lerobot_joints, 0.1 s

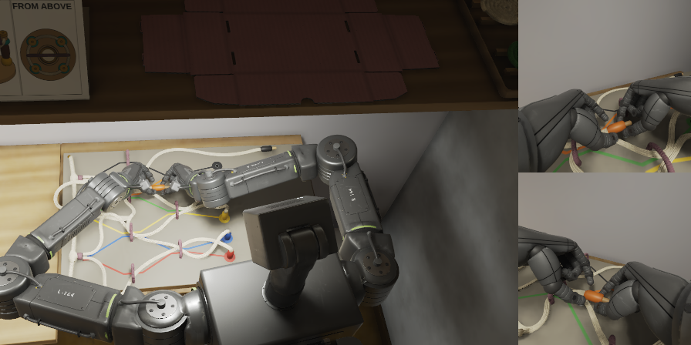R joints 85 15 -103 105 32 -63 131, 511 115 34, 10 55 -83, 98 -17 0, 5, tips 11 27 105, 13 50 106, 5 37 57, -8 35 51, -18 34 46. L joints 72 64 -85 115 67 -34 63, 514 145 47, -6 -57 -82, -99 10 0, 13, tips 13 -21 105, 13 -57 105, 6 -35 61, -8 -34 55, -18 -34 49. Torso joints 687. Base. Camera -323 307 1385, 50 -27 -82, -28 -95 14
{"right_j1.pos": 85.1, "right_j2.pos": 14.5, "right_j3.pos": -103.1, "right_j4.pos": 104.6, "right_j5.pos": 31.7, "right_j6.pos": -63.1, "right_j7.pos": 131.3, "right_grip.pos": 6, "right_thumb_x.pos": 11.4, "right_thumb_y.pos": 26.6, "right_thumb_z.pos": 104.7, "right_index_x.pos": 13.0, "right_index_y.pos": 50.3, "right_index_z.pos": 105.9, "right_middle_x.pos": 5.0, "right_middle_y.pos": 37.2, "right_middle_z.pos": 56.7, "right_ring_x.pos": -7.9, "right_ring_y.pos": 34.6, "right_ring_z.pos": 50.7, "right_little_x.pos": -18.0, "right_little_y.pos": 33.7, "right_little_z.pos": 45.9, "left_j1.pos": 72.3, "left_j2.pos": 63.8, "left_j3.pos": -85.5, "left_j4.pos": 114.7, "left_j5.pos": 67.4, "left_j6.pos": -34.5, "left_j7.pos": 63.5, "left_grip.pos": 16, "left_thumb_x.pos": 13.1, "left_thumb_y.pos": -21.0, "left_thumb_z.pos": 104.7, "left_index_x.pos": 12.6, "left_index_y.pos": -57.2, "left_index_z.pos": 105.2, "left_middle_x.pos": 5.5, "left_middle_y.pos": -35.5, "left_middle_z.pos": 61.0, "left_ring_x.pos": -7.9, "left_ring_y.pos": -33.7, "left_ring_z.pos": 54.8, "left_little_x.pos": -18.0, "left_little_y.pos": -33.6, "left_little_z.pos": 48.6, "t1.pos": 686.9, "forward.pos": 0.0, "left.pos": 0.0, "turn_left.pos": 0.0}

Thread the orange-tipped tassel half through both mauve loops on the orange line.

{"right_j1.pos": 85.3, "right_j2.pos": 14.9, "right_j3.pos": -103.2, "right_j4.pos": 104.9, "right_j5.pos": 31.9, "right_j6.pos": -62.9, "right_j7.pos": 131.1, "right_grip.pos": 0, "right_thumb_x.pos": 12.6, "right_thumb_y.pos": 34.4, "right_thumb_z.pos": 102.8, "right_index_x.pos": 14.0, "right_index_y.pos": 43.0, "right_index_z.pos": 103.8, "right_middle_x.pos": 5.0, "right_middle_y.pos": 37.1, "right_middle_z.pos": 56.4, "right_ring_x.pos": -7.9, "right_ring_y.pos": 34.7, "right_ring_z.pos": 50.5, "right_little_x.pos": -17.9, "right_little_y.pos": 33.7, "right_little_z.pos": 45.8, "left_j1.pos": 72.1, "left_j2.pos": 62.9, "left_j3.pos": -87.2, "left_j4.pos": 115.0, "left_j5.pos": 62.9, "left_j6.pos": -33.6, "left_j7.pos": 67.9, "left_grip.pos": 15, "left_thumb_x.pos": 13.1, "left_thumb_y.pos": -20.5, "left_thumb_z.pos": 104.5, "left_index_x.pos": 12.3, "left_index_y.pos": -56.9, "left_index_z.pos": 105.6, "left_middle_x.pos": 5.5, "left_middle_y.pos": -36.5, "left_middle_z.pos": 62.0, "left_ring_x.pos": -8.0, "left_ring_y.pos": -34.3, "left_ring_z.pos": 55.2, "left_little_x.pos": -18.0, "left_little_y.pos": -32.5, "left_little_z.pos": 49.6, "t1.pos": 686.8, "forward.pos": 0.0, "left.pos": 0.0, "turn_left.pos": 0.0}
